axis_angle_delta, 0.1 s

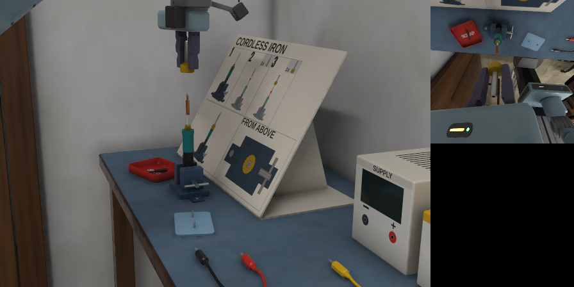R 515 456 241, -1 -1 -100, 34 -94 0, 23. Camera 258 -509 359, 29 92 -26, 95 -30 0

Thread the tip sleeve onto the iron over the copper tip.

position: 0.2 0.2 -1.7; rotation: 0.08 -0.01 1.00 1.4; gripper: 0.0
